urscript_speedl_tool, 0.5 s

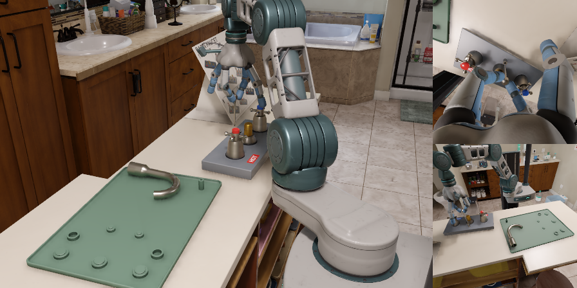R 54 415 1207, 0 100 -1, 66 0 75, 10, tips 0 -14 156, 97 0 156, 0 15 157, -98 0 155. Base. Camera 589, 0 43 90, 100 1 0

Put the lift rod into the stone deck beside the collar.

speedl(in_tool([0.001, -0.001, 0.025, 0.00, 0.00, 0.00]), a=5)
rq_move(255)
set_thumb([0.000, 0.000, 0.000])
set_index([0.000, 0.000, 0.000])
set_middle([0.000, 0.000, 0.000])
set_ring([0.000, 0.000, 0.000])
set_base([0.000, 0.000, 0.000])
